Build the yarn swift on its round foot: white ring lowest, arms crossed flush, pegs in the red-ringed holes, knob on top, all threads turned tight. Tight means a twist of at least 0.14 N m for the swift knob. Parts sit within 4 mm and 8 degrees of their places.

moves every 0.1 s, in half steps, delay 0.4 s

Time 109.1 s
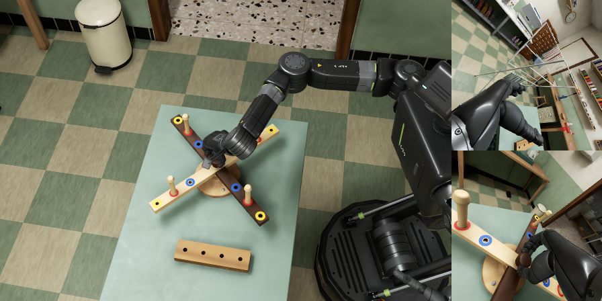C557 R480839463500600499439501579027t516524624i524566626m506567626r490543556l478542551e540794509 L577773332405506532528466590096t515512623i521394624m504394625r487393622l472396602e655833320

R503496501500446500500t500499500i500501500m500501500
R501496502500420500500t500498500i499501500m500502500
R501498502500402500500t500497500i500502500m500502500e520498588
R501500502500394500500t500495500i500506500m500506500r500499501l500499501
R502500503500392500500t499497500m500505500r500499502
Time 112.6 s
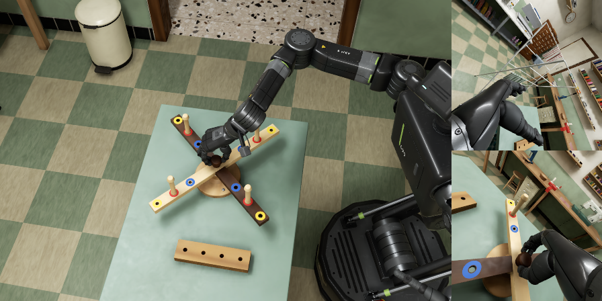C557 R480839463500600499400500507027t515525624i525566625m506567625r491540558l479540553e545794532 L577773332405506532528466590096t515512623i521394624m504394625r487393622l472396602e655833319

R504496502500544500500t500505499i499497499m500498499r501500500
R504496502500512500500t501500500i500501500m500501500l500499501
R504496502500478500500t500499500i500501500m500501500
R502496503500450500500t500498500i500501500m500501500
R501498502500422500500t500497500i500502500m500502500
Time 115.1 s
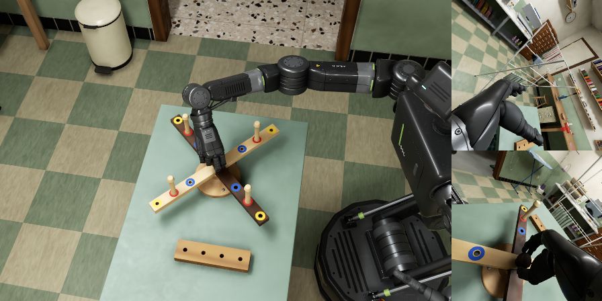C557 R480839462500600499533498406031t516522624i523568625m506568625r490540566l479539559e540799511 L577773331405506532528466590096t515512623i521394624m504394625r487393622l472396602e655833319

R499500506498600501500t501516497i499494498m500493497r500500497l500500497
R501498504498596501500t501517496i499491497m500490496l501500497e527482567
R499498503498592501500r500500497
R501498504499592503500t502515496r500500497l501501498
R501498504499590503500l500500498
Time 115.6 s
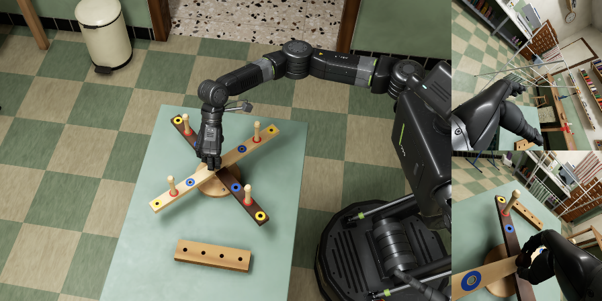C557 R480839462500600500477500403028t515523624i524566626m506567626r490540565l479539559e544801528 L577773332405506532528466590096t515512623i521394624m504394625r487393622l472396602e655833319

R501498504498592501500r500500497l500500498
R502496503498596501500m499489496r500500497l500500498
R502496503501600502500
R502496503501606502500r500501498l500501498
R502496503500608500500e472490417
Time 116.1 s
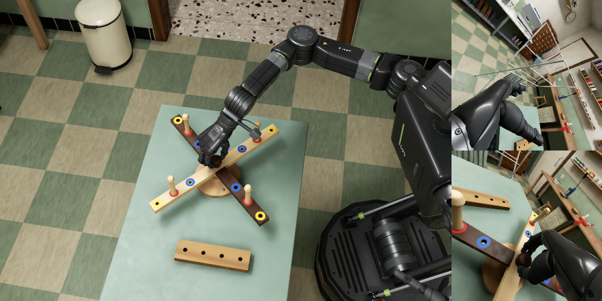C557 R480839462501600500413500451027t515524624i524566625m507567626r490540561l479540555e548796538 L577773331405506532528466590096t515512623i521394624m504394625r487393622l472396602e655833319

R502496503500610500500
R504496502503596501500m500490496r500501499l500501499
R504496502503578501500e486496420
R504496502500550500500
R504496502500522500500r499501499
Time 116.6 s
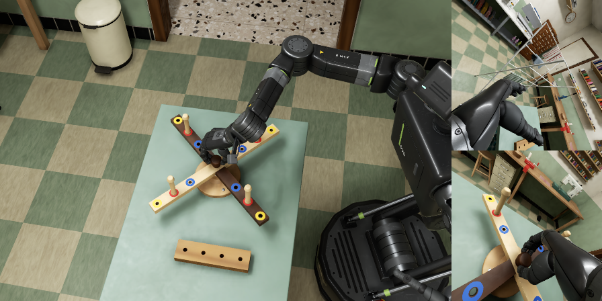C557 R480840463500600498409501541027t516524624i524566625m506566626r490541558l478541552e543793525 L577773332405506532528466590096t515512623i521394624m504394625r487393622l472396602e655833319

R504496502500506500500
hold
Rt501513497m500491496r500501500
R503496501502498499500t500506499i499496499m500496499
R503496501500494500500t500499500i500501500m500501500r500499500
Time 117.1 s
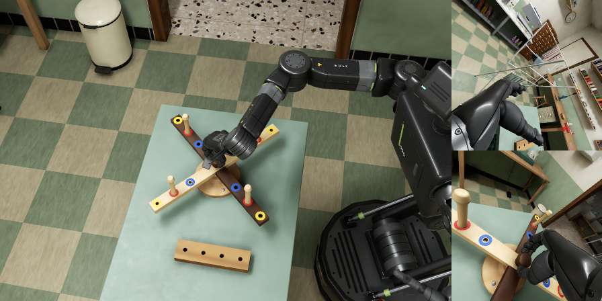C557 R480840463500600499439501579027t516524624i524565625m506566626r490542556l478542551e540793510 L577773332405506532528466590096t515512623i521394624m504394625r487393622l472396602e655833319

R503496501500478500500r500499500
R503496501500456500500t500498500i500502500m500501500
R501498502500430500500t500498500i500502500m500502500
R501498502500406500500t500496500i500503500m500503500e518496582
R501500502500394500500t499497500i500506500m500507499r500500503l500499504
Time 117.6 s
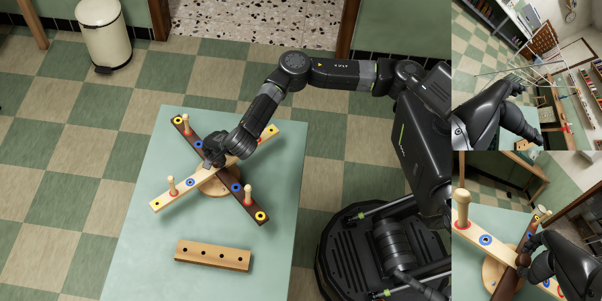C557 R480839463500600500436500577029t517523624i525567626m506568626r490542556l478542551e540793509 L577773332405506532528466590096t515512623i521394624m504394625r487393622l472396602e655833319

R502498503500392500500t499499500i499504500m500505499r500499504l500499503
R502500503499392498500m500502499r500499507l501498506
R501498502499392498500l500500503e524510556
R501498502498400501500r500500504l500500503
R499498503498408501500r500500502l500500502e508510519
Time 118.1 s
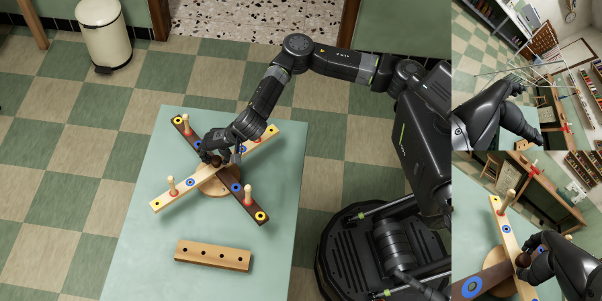C557 R480839463500600500401500514039t516519624i525572626m506573626r490541558l478541553e543792526 L577773332405506532528466590096t515512623i521394624m504394625r487393622l472396602e655833320

R499500503499412498500r500500502
R499498503499412498500
R500498500498410501500l501500501
R501500502498404501500
R501500502500400500500i500499500l501499501
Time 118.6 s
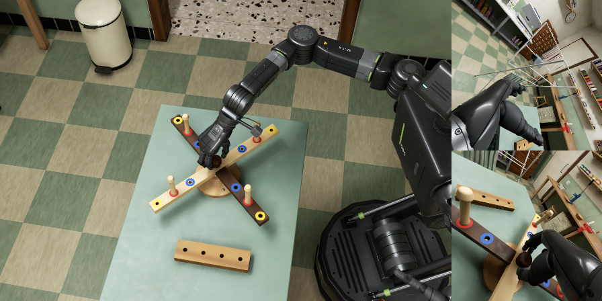C557 R480839463500600500427501431039t516520624i524573626m506574625r490540565l478540558e548796539 L577773332405506532528466590096t515512623i521394624m504394625r487393622l472396602e655833320

R501498502500404500500t499505500i500494500m500496500
R503498501502420499500
R504498502502446499500i500494499m500496500
Rt500499500i500494500m500496500
R501498504501514502500i500495500m500496500
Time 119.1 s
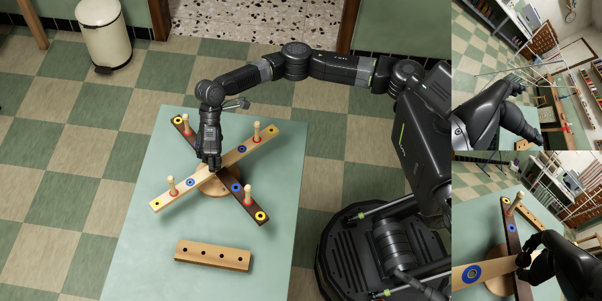C557 R480839463500600499502499400038t516520624i524573626m506574625r490540566l479539560e543801527 L577773332405506532528466590096t515512623i521394624m504394625r487393622l472396602e655833319

R499498503501544502500i500501500m500496500
R499498506501570502500m500496501
R499498506501592502500t500505499i499495499m500499499e530506606
R501500504498598501500t501512498i499491498m500496498r500500498l500500498
R502498503498596501500t501517496i499488497m500493496r500500497
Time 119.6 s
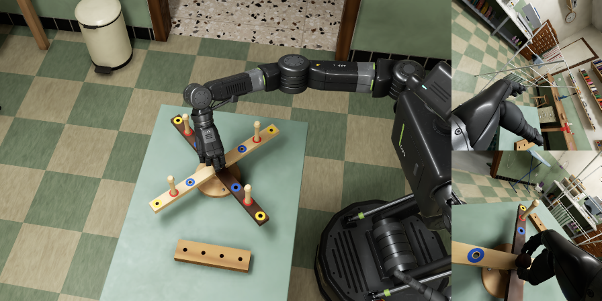C557 R480839462500600499525499403030t515521624i524565626m506567625r490540566l479539560e540799513 L577773331405506532528466590096t515512623i521394624m504394625r487393622l472396602e655833319

R501498504498594501500t502517496m500492497l501500497e521474548
R499498503499592503500r500500497
R499498503499592503500t504515496m499492497r500500497l501501497
R502498503498592501500
R502496503498596501500r500500497l500500498
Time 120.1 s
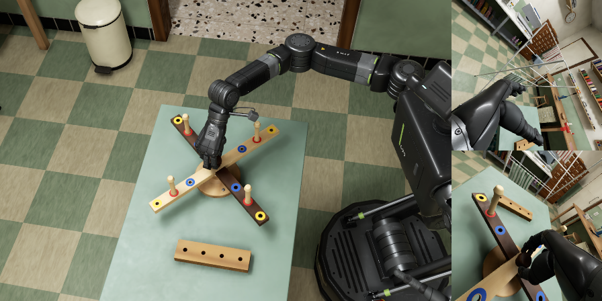C557 R480839462501600500449500414027t513524624i525565625m507567625r490540564l479539558e546801535 L577773332405506532528466590096t515512623i521394624m504394625r487393622l472396602e655833319

R501496502500600500500i497489497l500500498
R501496502500604500500t503515497r500501497l500500498
R501496502501608502500
R502496503501608502500i498488497m500493498r500501498l500501498
R502496503500600500500e477494407
